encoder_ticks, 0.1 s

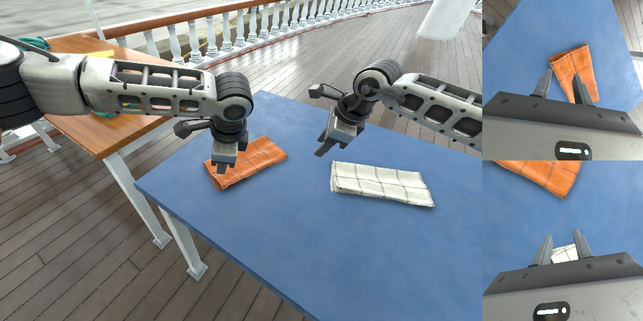R joints 75 44 -75 90 -105 77 -29, 544 -195 911, 25 16 -95, 93 -31 19, 40. L joints 94 18 -102 96 76 -85 -10, 476 63 911, 25 17 -95, 97 -1 25, 40. Torso joints 395. Base. Head 2 45. Camera 121 3 1271, 71 3 -71, 4 -100 0
2896,2544,1197,3067,857,2927,1723,40,3119,2258,883,3135,2917,1082,1930,40,395,0,0,2048,2071,2561

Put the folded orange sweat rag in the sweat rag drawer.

2899,2543,1204,3047,875,2956,1794,40,3117,2266,890,3108,2946,1086,1828,40,395,0,0,2048,2071,2561
